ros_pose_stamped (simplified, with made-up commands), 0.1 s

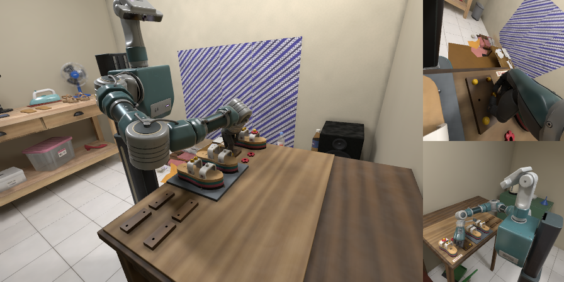R 389 58 15, -2 5 -100, -61 79 5, 3, tips 17 33 106, 18 58 107, 6 43 74, -10 40 67, -21 39 60. Base. Camera 699 -644 390, -44 81 -39, 89 45 -9
pose: {position: {x: 0.3890, y: 0.0582, z: 0.0150}, orientation: {x: 0.323, y: -0.946, z: -0.024, w: 0.001}}
gripper: {position: 0.0026}
thumb: {thumb_x: 0.0172, thumb_y: 0.0332, thumb_z: 0.1056}
index: {index_x: 0.0184, index_y: 0.0582, index_z: 0.1074}
middle: {middle_x: 0.0063, middle_y: 0.0432, middle_z: 0.0740}
ring: {ring_x: -0.0099, ring_y: 0.0401, ring_z: 0.0666}
little: {little_x: -0.0213, little_y: 0.0392, little_z: 0.0598}
base: {forward: 0.0000, left: 0.0000, turn_left: 0.000}

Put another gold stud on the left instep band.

pose: {position: {x: 0.3883, y: 0.0591, z: 0.0121}, orientation: {x: 0.323, y: -0.946, z: -0.025, w: 0.002}}
gripper: {position: 0.0014}
thumb: {thumb_x: 0.0173, thumb_y: 0.0331, thumb_z: 0.1051}
index: {index_x: 0.0185, index_y: 0.0551, index_z: 0.1068}
middle: {middle_x: 0.0063, middle_y: 0.0432, middle_z: 0.0709}
ring: {ring_x: -0.0099, ring_y: 0.0401, ring_z: 0.0636}
little: {little_x: -0.0213, little_y: 0.0392, little_z: 0.0568}
base: {forward: -0.0001, left: 0.0000, turn_left: 0.000}
